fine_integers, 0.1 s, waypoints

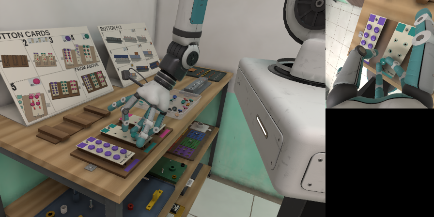R 402 -157 60, 46 34 -82, -65 -50 -57, 29, tips 0 -19 145, 103 -34 137, 15 18 147, -16 19 147, -104 -34 136. Base. Camera 264 410 393, 9 -91 -41, -99 -13 8
40206,-15685,6033,-23097,11364,-3633,2907,0,-1918,14549,10346,-3358,13668,1495,1782,14678,-1646,1904,14665,-10397,-3357,13634,0,0,0

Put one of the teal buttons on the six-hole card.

40241,-15854,5967,-23103,11336,-3572,2630,0,-1910,14548,10365,-3322,13623,1176,1703,14593,-1350,1843,14592,-10370,-3347,13654,34,45,0
